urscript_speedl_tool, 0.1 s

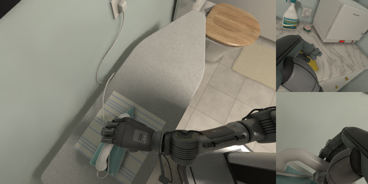R -119 570 25, -65 76 3, -73 -63 28, 20, tips 18 38 148, 25 77 149, 5 74 149, -15 72 144, -33 74 130. L -16 475 -659, -58 58 57, 65 -8 75, 114, tips 18 13 147, 25 -124 148, 5 -124 149, -15 -125 145, -33 -123 122. Camera 1577, -4 94 34, 100 4 0

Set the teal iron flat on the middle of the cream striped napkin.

speedl(in_tool([-0.002, -0.004, 0.012, 0.00, 0.00, 0.00]), a=5) # right
rq_move(242) # right
set_thumb([-0.011, -0.155, 0.060]) # right
set_index([0.002, 0.062, 0.020]) # right
set_middle([-0.002, 0.021, 0.011]) # right
set_ring([-0.001, 0.010, 0.005]) # right
set_little([0.000, 0.000, 0.000]) # right
speedl(in_tool([0.000, 0.000, 0.000, 0.00, 0.00, 0.00]), a=5) # left
rq_move(0) # left
set_thumb([0.000, 0.000, 0.000]) # left
set_index([0.000, 0.000, 0.000]) # left
set_middle([0.000, 0.000, 0.000]) # left
set_ring([0.000, 0.000, 0.000]) # left
set_little([0.000, 0.000, 0.000]) # left
